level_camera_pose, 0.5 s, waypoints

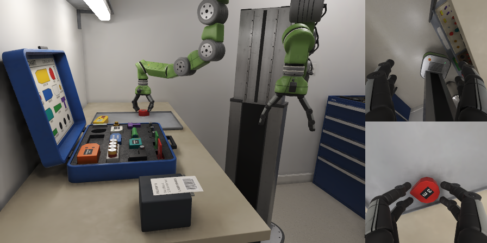R -232 331 1507, 1 100 0, -99 1 14, 59, tips 19 -38 146, 18 38 146, -18 37 146, -18 -37 146. L 337 200 770, 0 100 0, -93 0 37, 126, tips 18 74 147, 18 -74 147, -18 -74 147, -18 74 147. Base. Camera 1225, 1 26 97, 100 -3 0
R442583627501600500401501514059t500500500i500500500m500500500r500500500 L584550443500600500407500537126t500500500i500500500m500500500r500500500 B500500500

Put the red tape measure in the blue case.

R442584627500600500401500514054t500505500i500495500m500495500r500505500
